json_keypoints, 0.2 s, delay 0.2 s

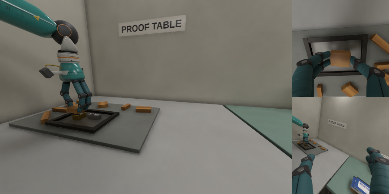R 355 -231 1268, 52 85 -7, 82 -47 33, 126, tips 0 -75 146, 12 74 147, -12 74 147. L 255 509 974, 0 -2 -100, -40 92 -2, 45, tips 0 31 146, 12 -31 147, -12 -31 147. Base. Head 46 13. Camera 173 67 1096, 68 70 -23, 72 -70 0
{"right": {"points": [292.6, -332.6, 1276.5, 295.3, -195.9, 1243.9, 414.9, -265.1, 1291.5], "thumb": [0.0, -74.9, 145.6], "index": [11.5, 73.6, 146.7], "middle": [-11.5, 73.6, 146.7]}, "left": {"points": [254.9, 512.1, 1093.8, 242.1, 539.0, 973.1, 267.7, 479.5, 974.5], "thumb": [0.0, 31.0, 145.5], "index": [11.5, -30.9, 146.8], "middle": [-11.5, -30.8, 146.6]}, "base": [0.0, 0.0, 0.000], "head": [0.801, 0.234]}

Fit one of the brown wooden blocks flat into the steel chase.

{"right": {"points": [292.5, -332.6, 1276.6, 295.3, -196.0, 1244.0, 414.9, -265.2, 1291.6]}, "left": {"points": [235.0, 507.0, 1085.2, 222.9, 526.0, 964.7, 247.6, 482.4, 965.7], "thumb": [0.0, 20.6, 143.4], "index": [11.5, -22.8, 145.5], "middle": [-11.5, -23.3, 145.2]}, "base": [0.2, 0.1, 0.000]}
